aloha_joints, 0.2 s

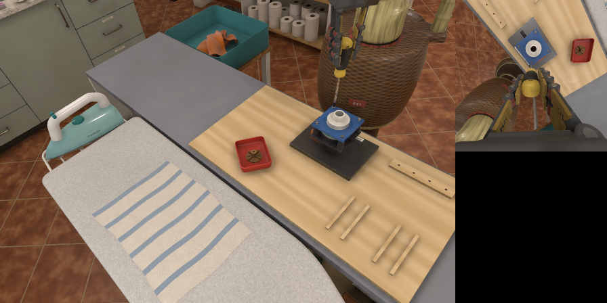R joints 6 -10 24 103 1 63 140, 476 -46 293, 0 1 -100, 56 -83 0, 31. Torso joints 243. Camera 1192 33 747, -56 -35 -75, -41 90 -12
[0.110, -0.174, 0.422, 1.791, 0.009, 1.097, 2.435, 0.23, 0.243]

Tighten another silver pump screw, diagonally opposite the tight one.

[0.111, -0.175, 0.423, 1.792, 0.008, 1.101, 1.884, 0.16, 0.243]
